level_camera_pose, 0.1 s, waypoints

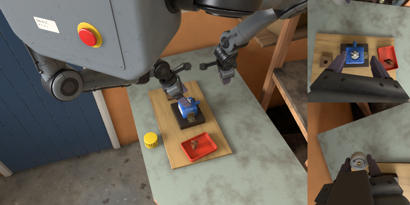R 239 840 871, 13 92 38, 24 35 -91, 50. L 60 843 760, 49 87 5, 10 0 -99, 73. Base. Camera 998, -7 75 66, 100 9 0
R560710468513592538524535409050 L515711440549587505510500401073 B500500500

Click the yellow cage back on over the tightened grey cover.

R543710458508597524522522405039 L502712430549587505510500400073
